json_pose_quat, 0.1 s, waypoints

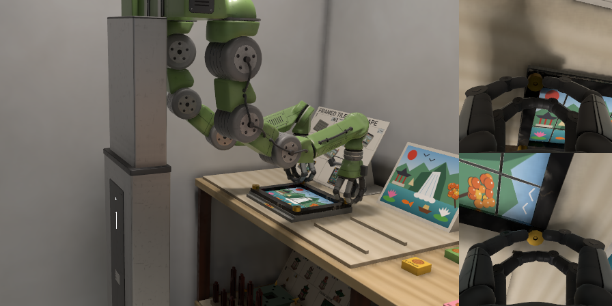R 554 -141 45, 0 0 -100, 95 30 0, 19, tips 18 -17 131, 18 18 130, -18 5 130, -18 -5 129. L 537 122 48, 1 -1 -100, 14 -99 1, 19, tips 19 17 131, 18 -18 131, -18 -5 131, -18 6 131. Base. Camera -560 -1414 581, 45 86 -22, 89 -46 3
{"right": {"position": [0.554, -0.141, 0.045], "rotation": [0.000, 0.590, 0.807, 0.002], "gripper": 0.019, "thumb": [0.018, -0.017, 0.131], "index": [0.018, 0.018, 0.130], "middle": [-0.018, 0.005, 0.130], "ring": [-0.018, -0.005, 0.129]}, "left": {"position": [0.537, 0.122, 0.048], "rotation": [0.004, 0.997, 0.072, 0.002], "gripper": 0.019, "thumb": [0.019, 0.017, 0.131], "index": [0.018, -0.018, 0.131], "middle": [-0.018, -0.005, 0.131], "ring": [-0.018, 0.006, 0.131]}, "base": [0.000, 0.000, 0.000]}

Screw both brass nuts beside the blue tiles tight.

{"right": {"position": [0.556, -0.145, 0.045], "rotation": [0.001, 0.589, 0.808, 0.002], "gripper": 0.004, "thumb": [0.018, -0.006, 0.125], "index": [0.018, 0.004, 0.123], "middle": [-0.018, -0.008, 0.121], "ring": [-0.018, 0.007, 0.122]}, "left": {"rotation": [0.003, 0.997, 0.081, -0.001], "gripper": 0.023, "thumb": [0.019, 0.019, 0.131], "index": [0.018, -0.018, 0.132], "middle": [-0.018, -0.007, 0.131], "ring": [-0.018, 0.008, 0.131]}}
